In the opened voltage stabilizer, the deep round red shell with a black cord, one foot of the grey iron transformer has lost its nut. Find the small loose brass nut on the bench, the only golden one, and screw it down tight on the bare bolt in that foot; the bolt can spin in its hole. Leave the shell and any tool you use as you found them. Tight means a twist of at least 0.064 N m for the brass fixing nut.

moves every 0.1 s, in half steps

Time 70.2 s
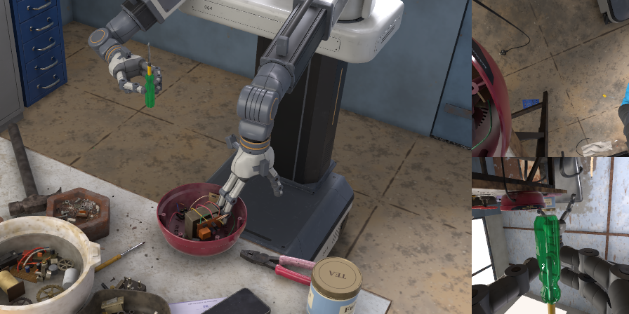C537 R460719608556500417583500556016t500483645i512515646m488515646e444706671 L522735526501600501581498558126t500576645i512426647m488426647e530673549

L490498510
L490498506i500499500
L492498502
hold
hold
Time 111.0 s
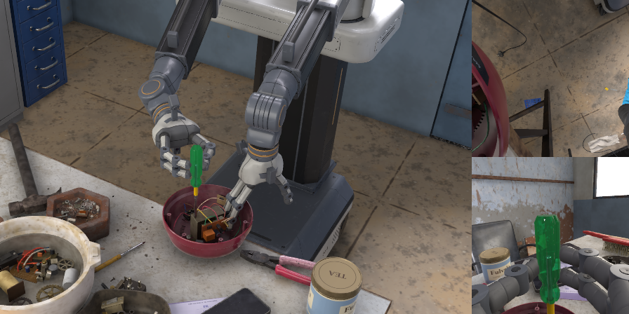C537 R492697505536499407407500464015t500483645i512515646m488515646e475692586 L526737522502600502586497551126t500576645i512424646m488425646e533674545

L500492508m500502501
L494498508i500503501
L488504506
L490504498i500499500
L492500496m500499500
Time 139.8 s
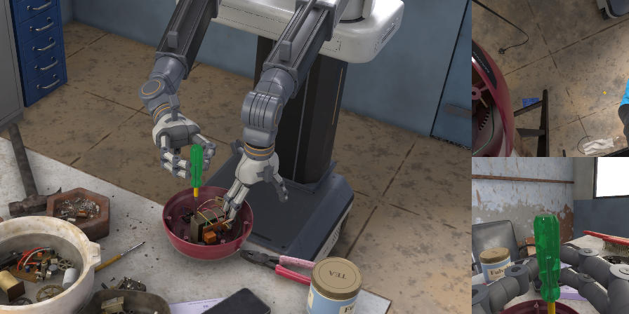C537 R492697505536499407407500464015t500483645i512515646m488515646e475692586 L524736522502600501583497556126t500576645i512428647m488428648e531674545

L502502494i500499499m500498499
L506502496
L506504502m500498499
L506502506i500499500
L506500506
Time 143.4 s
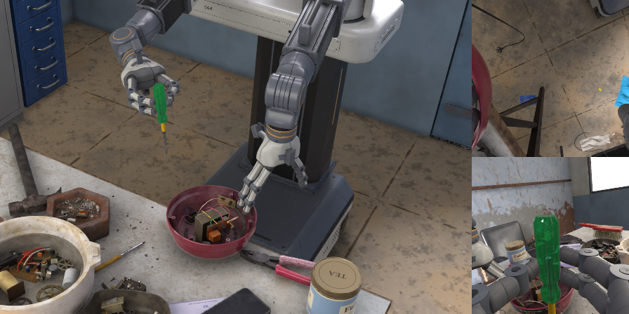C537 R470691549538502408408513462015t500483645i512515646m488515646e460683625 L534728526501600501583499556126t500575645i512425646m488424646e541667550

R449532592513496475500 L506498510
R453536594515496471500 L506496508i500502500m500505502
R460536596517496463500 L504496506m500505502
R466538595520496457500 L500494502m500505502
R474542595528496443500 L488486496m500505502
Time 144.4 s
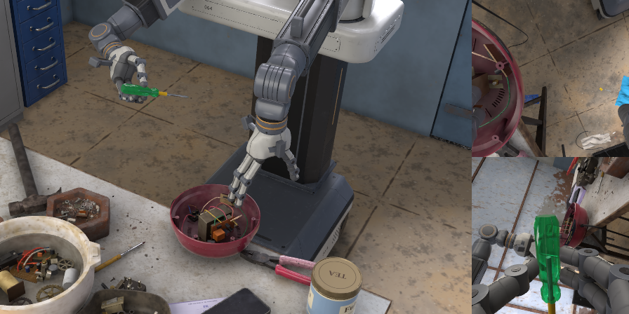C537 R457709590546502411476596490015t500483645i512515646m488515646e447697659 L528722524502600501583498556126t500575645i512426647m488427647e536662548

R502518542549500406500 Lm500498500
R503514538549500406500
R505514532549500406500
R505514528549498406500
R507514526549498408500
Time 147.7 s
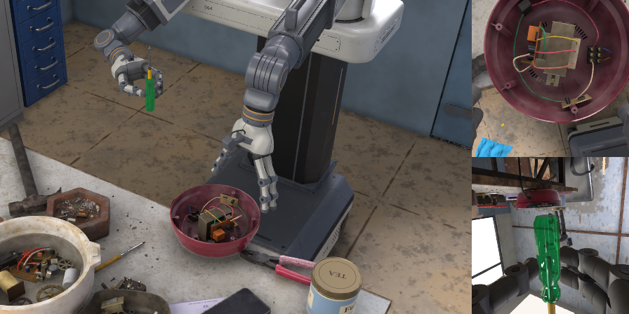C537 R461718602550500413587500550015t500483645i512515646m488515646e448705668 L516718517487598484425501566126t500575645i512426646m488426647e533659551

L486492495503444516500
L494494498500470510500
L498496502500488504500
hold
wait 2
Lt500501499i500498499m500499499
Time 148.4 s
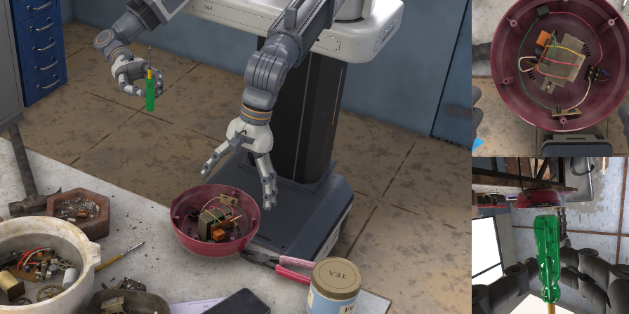C537 R461718602550500413587500550015t500483645i512515646m488515646e448705668 L514717517485597483414496550126t500575645i512426646m488426647e532659551

Lt500509495i500491495m500491495
Lt500518488i500481489m500481489
Lt500523483i500476485m500476485
Lt500519485i500480486m500480486
Li500488491
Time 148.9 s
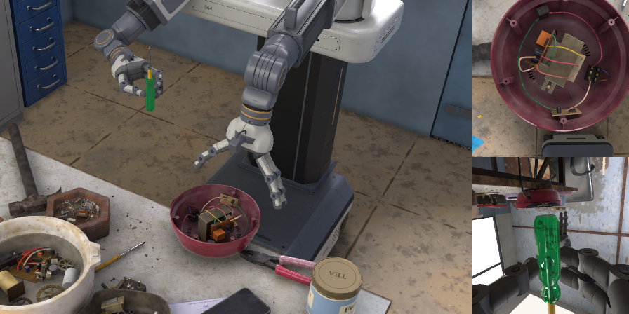C537 R461718602550500413587500550015t500483645i512515646m488515646e448705668 L514717517485597483414496550126t500598630i512403633m488403633e532659551

hold
hold
hold
Lt500490510i500509508
Lt500486512i500514510
Lt500483513i500515510
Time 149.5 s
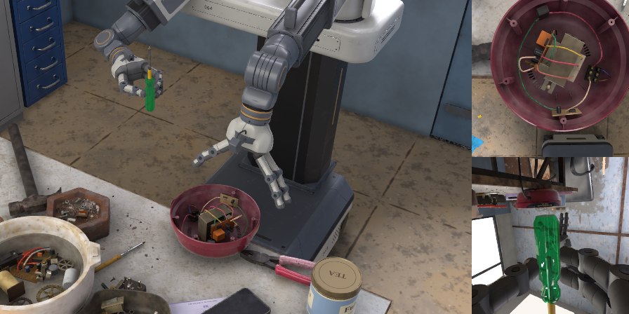C537 R461718602550500413587500550015t500483645i512515646m488515646e448705668 L514717517485597483414496550126t500595633i512404634m488398629e532659551

Lt500485510i500516510
Lt500480511i500516508
Lt500479510i500517507
Lt500479509i500517507
Lt500478507i500517505
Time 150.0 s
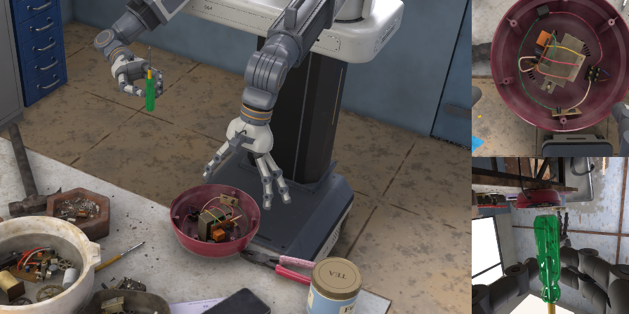C537 R461718602550500413587500550015t500483645i512515646m488515646e448705668 L514717517485597483414496550126t500567649i512429647m488398629e532659551

Lt500480505i500517504
Lt500486503i500518503
Lt500491501i500518502
Lt500493501i500518502
Lt500493500i500518500
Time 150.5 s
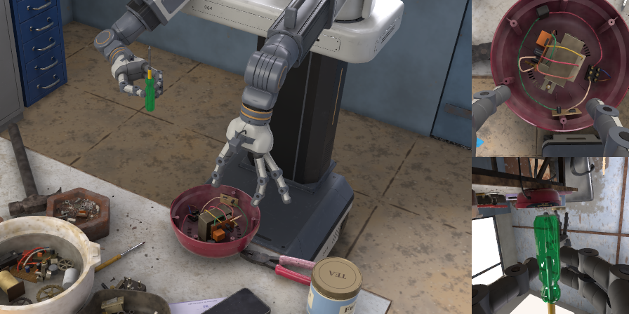C537 R461718602550500413587500550015t500483645i512515646m488515646e448705668 L514717517485597483414496550101t500545654i512455652m488398629e532659551

L502496500t500493500i500518499
R502500502 Lt500494499i500517498
R502506502e502508500 Lt500494499i500517497e498502500
R500510502e502514500 Lt500494499i500514497e498502502
R500514500e500518500 Lt500493499i500511497e500504502
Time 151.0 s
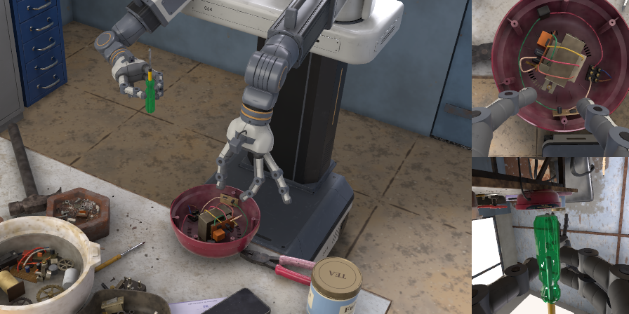C537 R461719602550500413587500550015t500483645i512515646m488515646e448706668 L514717517485597483414496550078t500535654i512481649m488398629e532659551

R500514500 Lt500493498i500506497
R502520502e504524500 Lt500493498i500503498e500504502
R502524502e502526502 L500494502t500492497e500502502
R500530502e500532500 Lt500491497e500506502
R500528500e500532500 Lt500491496e500504500
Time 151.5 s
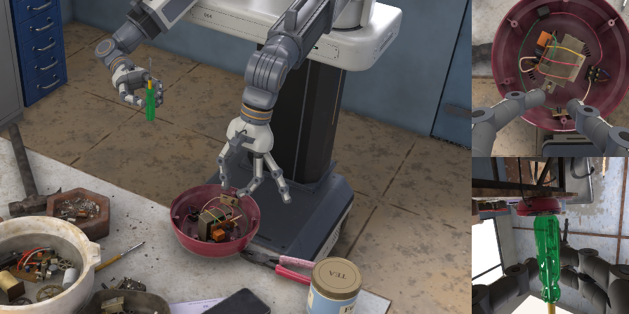C537 R461725602550500413587500550015t500483645i512515646m488515646e448712668 L514717517485597482414496550064t500523650i512487646m488398629e532659551

R500534502e502538500 Lt500491495e500508500
R502534502e502538502 Le500504498
R500538502e500540500 Le500506500
R500542500e500544500 L500496500e500506500
R500544500e500546500 Le500508496
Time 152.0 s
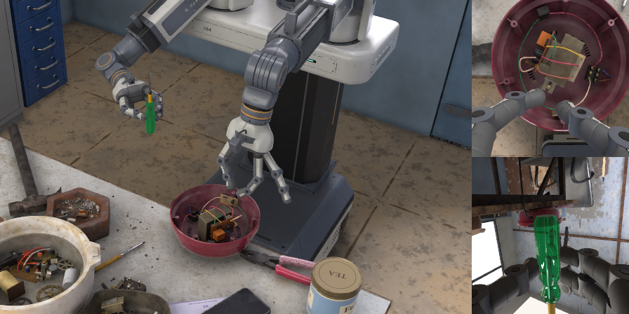C537 R461735602550500413587500550015t500483645i512515646m488515646e447722668 L514717517485597482414496550055t500514645i512487646m488398629e532661551

R502542502e502544502 Le500506498
R502534502e502536500 Le500506500
R500532502e502536502 Le500508500
R500536502e502540502 Le500508500
R500544502e500546502 Le500508500
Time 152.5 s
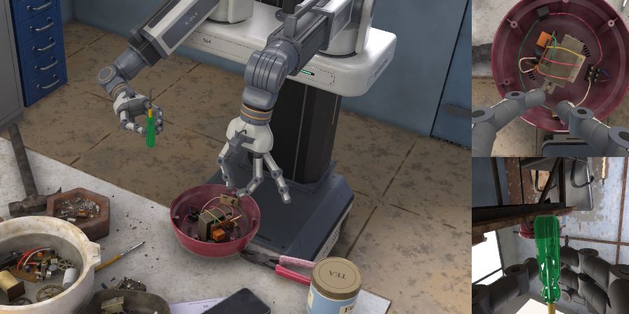C537 R461746602550500413587500550015t500483645i512515646m488515646e447732668 L514717517485597482414496550054t500514645i512487646m488398629e532663551

R500542500e502546500 Le500508498
R500540500e500544502 Le500508498
R502538500e502540500 Le500508498
R502534502e502538502 Le500506498
R502536502e502540502 L500498500e498506498
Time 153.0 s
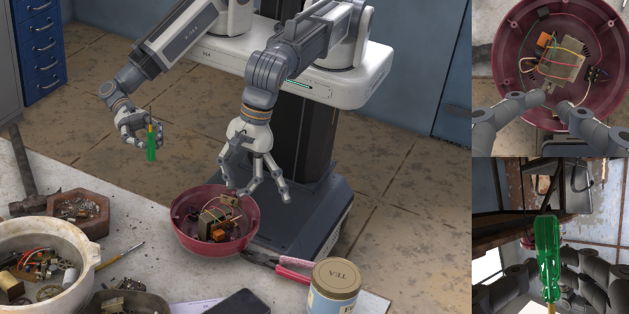C537 R461756602550500413587500550015t500483645i512515646m488515646e448743668 L514717517485597482414496550054t500514645i512487646m488398629e532664550

R500540502e502544502 Le498508498
R500540500e500542500 Le500508498
R500538500e502542500 Le500508498
R500538502e502542502 Le500508498
R500536502e502540502 L502498500e500508498
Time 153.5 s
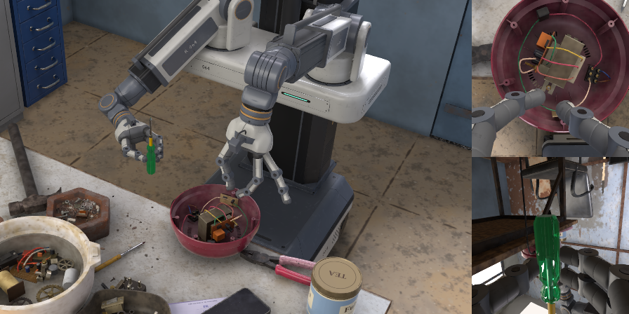C537 R461767602550500413587500550015t500483645i512515646m488515646e447753668 L514717517485597483414496550054t500514645i512487646m488398629e532666550

R500532502e502536502 Le500508498
R502528500e502532502 Le500506498
R502524500e502528502 L500498502e500506500
R500520500e502524502 Le500506500
R500520502e500522500 Le500506500
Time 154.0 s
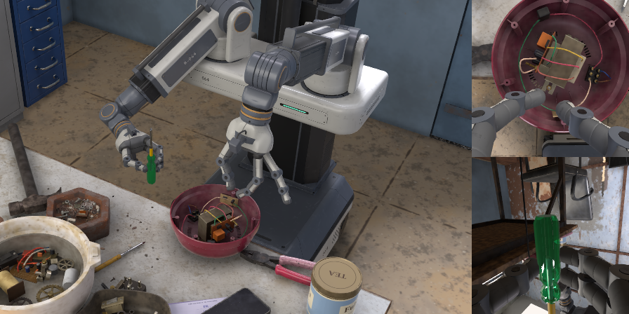C537 R461774602550500413587500550015t500483645i512515646m488515646e448761668 L514717517485597483414496550054t500514645i512487646m488398629e532667549

R500514502
R500512502e502514500 Le500504500
R500506500
hold
hold
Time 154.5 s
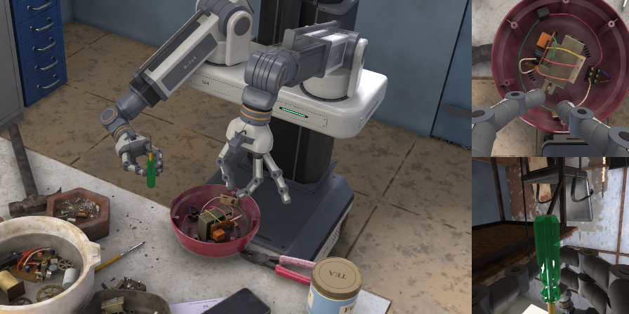C537 R461777602550500413587500550015t500483645i512515646m488515646e447764668 L514717517485597483414496550054t500514645i512487646m488398629e532667549

R515500485500504500500
R531502467500506500500
R550502442500508500500
R559504428500508500500
R567504419500510500500
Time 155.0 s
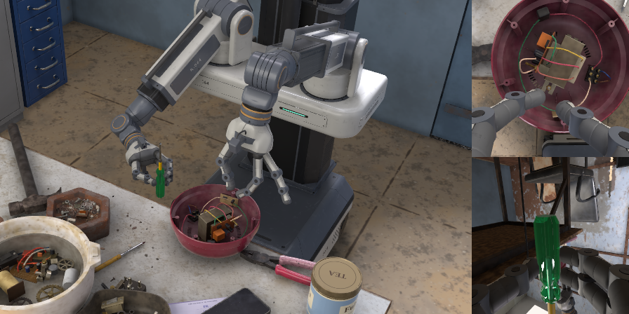C537 R469778592546500411589500546015t500483645i512515646m488515646e456764661 L514717517485597483414496550054t500514645i512487646m488398629e532668549

R569504417500510500500
R569504417500512500500
R569506417500512500500
R569506417500512500500
R569504415500510502500
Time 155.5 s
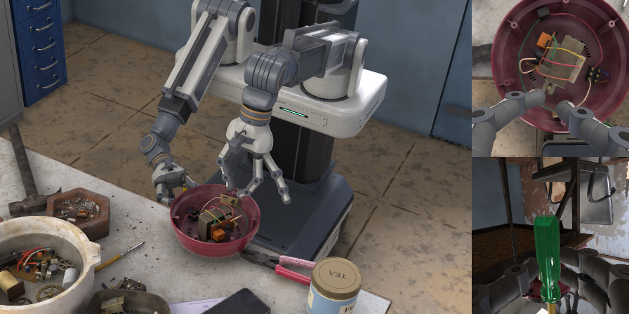C537 R486780570537500407593499537015t500483645i512515646m488515646e473766646 L514717517485597483414496550054t500514645i512487646m488398629e532668549

R567502415500510502500
R565498414500508500500
R563496412500508500500 L500502500
R563494410500506500500 L500508500
R563492410500506500500 L500516502
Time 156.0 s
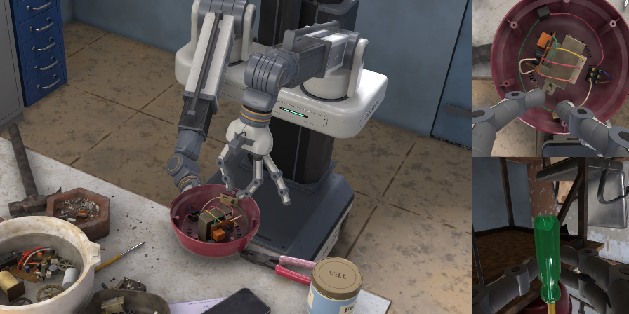C537 R502780548531500405595500531015t500483645i512515646m488515646e488768628 L514718516485597483414496550054t500514645i512487646m488398629e532668549

R561492412500506500500 L500518502502500502500
R555490416500506500500 L500520502
R547492420500506500500 L500522500
R528488433 L498522500
R510488448 L498520500502500502500
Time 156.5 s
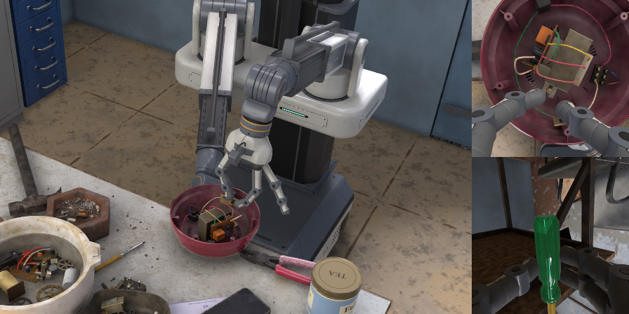C537 R514779528526500404596499526015t500483645i512515646m488515646e500768610 L514724516484597484414494550054t500514645i512487646m488398629e532673549

R492486458 L500520502
R487488464 L500520502
R483490473 L500516502
R487490482 L498510502
R494492492 L500504502
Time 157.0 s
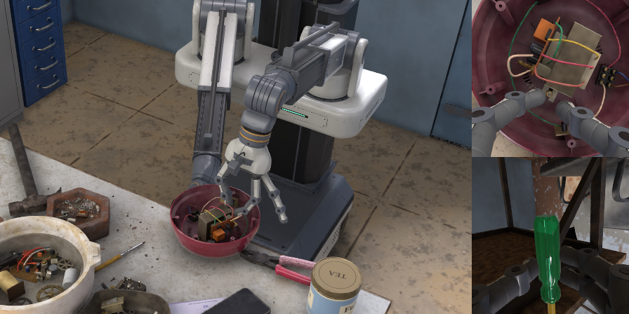C537 R512776519526500403597499526015t500483645i512515646m488515646e497767601 L514729516483597485414493550054t500514645i512487646m488398629e532678548

R498496498 L500500502
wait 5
L500496502
hold
hold
R500496500498502500500 L500500502
R500494498 L500504502502498500500
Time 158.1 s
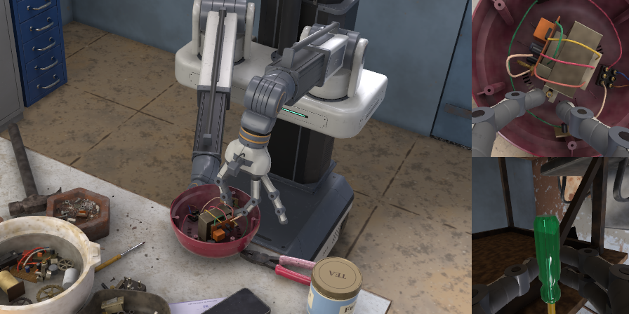C537 R511776518526500403597499526015t500483645i512515646m488515646e497767601 L514729516483597485414493550054t500514645i512487646m488398629e532678548

R502492496498504502500 L498508502
R502492494498506502500 L498512502502498498500
R502492494498508500500 L498514504500498498500
R500492494498508500500 L498514504500496496500
R500490494498508500500 L498514502
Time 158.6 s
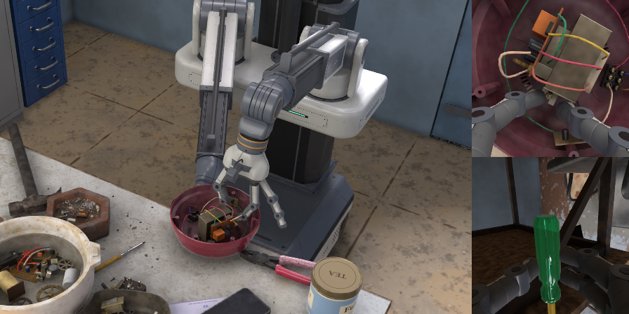C537 R511775517521499402598500521015t500483645i512515646m488515646e500766600 L513733516485598485412494548054t500514645i512487646m488398629e531681548

R500492494498508500500 L498514502500498498500
R500494496498506500500 L500510502500498498500
R500494498498504500500 L500506502
L500504502t500499500
R500496500500502500500 L500502502500500500500
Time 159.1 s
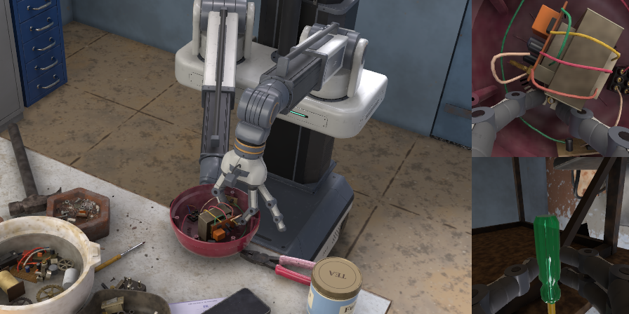C537 R511774516516497401599500516015t500483645i512515646m488515646e502766599 L513736516487598485412495547054t500514645i512487646m488398629e530683548

R500496500 Lt500498500
Li500499501
hold
Lt500501500i500498502
Lt500502500
Lt500504500i500498501
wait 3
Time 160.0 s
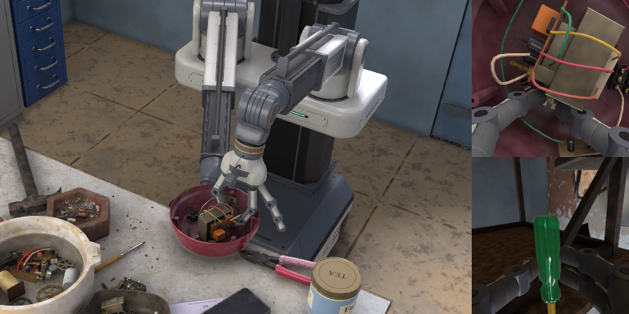C537 R511774515516498401599501516015t500483645i512515646m488515646e502766599 L513736516487598486412495547053t500514644i512489647m488398629e530683548

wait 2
R498496504500502500500 L500500504
R496494504 L500500504500498500500
R498492504500502500500 L500502504
R498492502 L500504504500498500500t500500501i500497499
R500492502 L500504504500498500500t500499502i500496499
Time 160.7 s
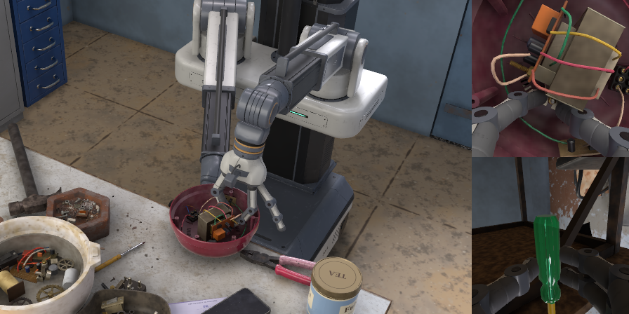C537 R511773516515498401599500515015t500483645i512515646m488515646e502766600 L513736516487598485411495545053t500514645i512489647m488398629e530683548

R500492502i500486495m500483492 L500506504t500498502i500494499
L500506504500498500500t500498501i500492500
Lt500499500i500492502
L502506502500498500500t500502499i500492504
hold
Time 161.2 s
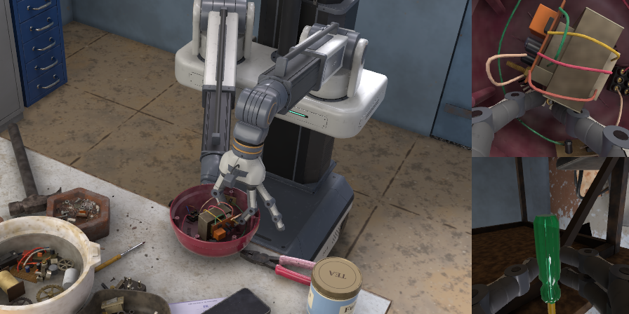C537 R511773516515498401599501515015t500483645i512515646m488515646e503765600 L513736517487598485410495544050t500510645i512488645m488398629e529683548

hold
R500496500 L502504502504496500500
R500498500 L502504502506494498500
L502502502508492496500
R500498502 L502500502510490496500t500503501i500500501
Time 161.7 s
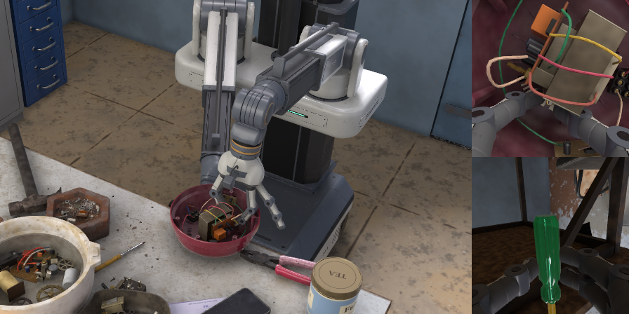C537 R511773516515498401599501515015t500483645i512515646m488515646e502765600 L512736517490599488409496541053t500512645i512487647m488398629e528683547

L502498502512488496500
L502496502512486496500i500501500
L500496502510490498500i500499500
L500494502506492498500i500497500
Li500496500
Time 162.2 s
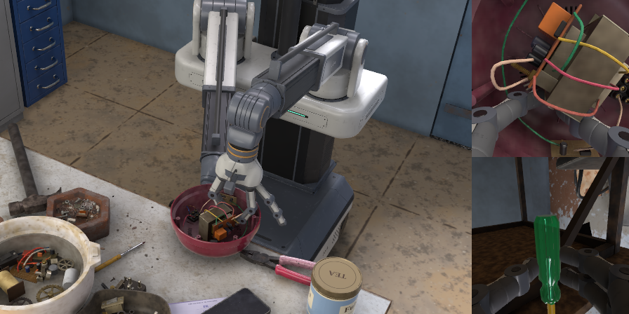C537 R511773516515498401599501515015t500483645i512515646m488515645e503765600 L513736517494600495405496532054t500514645i512489646m488398629e526682543

Li500494500
Li500493501
Li500493501
Li500493502
Lt500498500i500499503
Li500504502
Li500507501
Li500509499
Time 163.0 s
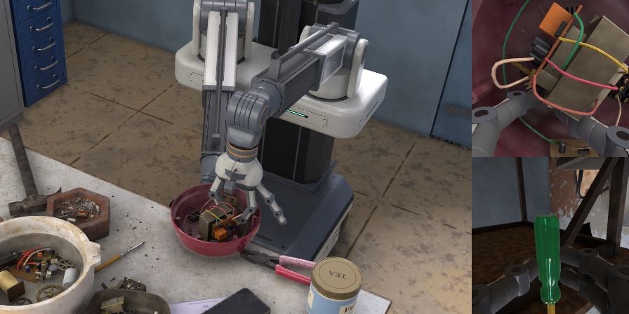C537 R511773516515498401599500515015t500483645i512515646m488515645e502766600 L513736517494600495405496532052t500512645i512489648m488398629e525682542

L500498502i500503499
Li500499499
Li500496499
hold
hold
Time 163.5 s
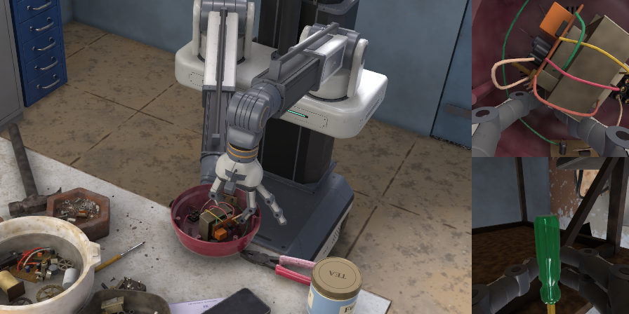C537 R511773516515498401599500515015t500483645i512515646m488515645e502766600 L513736517494600495405496532051t500512645i512490646m488398629e525682542

hold
hold
L502498504
L502502504
L502504502
L502506502i500498501
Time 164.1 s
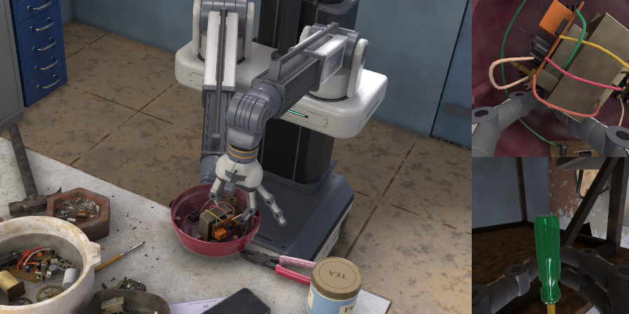C537 R511773516515498401599500515015t500483645i512515646m488515645e502766600 L513737517494600495405496532051t500512645i512491646m488398629e526683543

L502506502i500496502
Li500493503
Lt500499499i500491503
Lt500497498i500489504
Lt500496497i500487504
Lt500495497i500486504
L504502502t500494497i500485504
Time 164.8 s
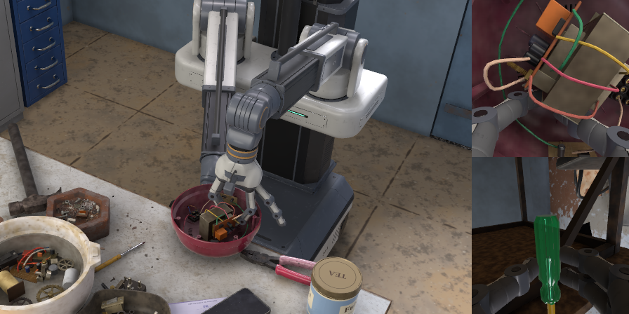C537 R511773516515498401599500515015t500483645i512515646m488515645e502766600 L512737517494600495405496532050t500511644i512489646m488398629e525683543

L504500502t500494497i500485504
Rm500484494 L506498500502498500500
Lt500505503i500501500
L506500500i500504499
L504504500i500506499
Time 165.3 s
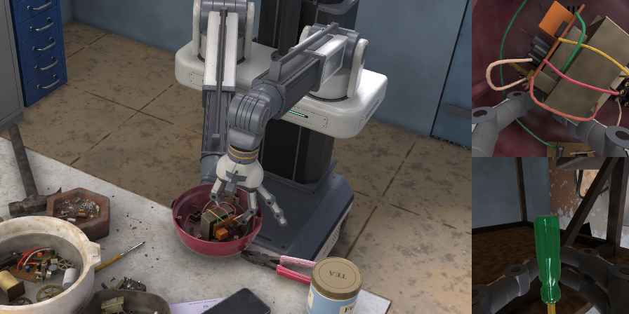C537 R511773516515498401599500515015t500483645i512515646m488515646e503766600 L513736517494600495405496532049t500510644i512489646m488398629e526683542

L502504502i500505499
L502506502t500501500i500502500
Lt500499499i500498500
Li500495501
Lt500498499i500493501
